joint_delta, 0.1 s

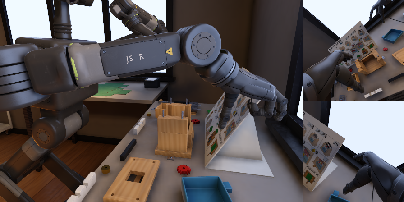R joints 99 48 -85 76 90 -48 18, 672 -240 210, 13 28 -95, 95 23 19, 96, tips 15 -12 123, 24 105 124, 6 106 125, -10 40 66, -21 39 60. L joints 115 22 -68 122 83 -111 95, 369 31 314, 0 0 -100, -100 0 0, 96, tips 15 12 123, 21 -106 124, 4 -106 125, -13 -107 122, -28 -104 102. Torso joints 225. Base. Camera 572 -702 377, -25 93 -28, 97 26 -2

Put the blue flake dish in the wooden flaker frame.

R492491526485515428490500t500500500i500500500m500500500r500500500l500500500 B500500500
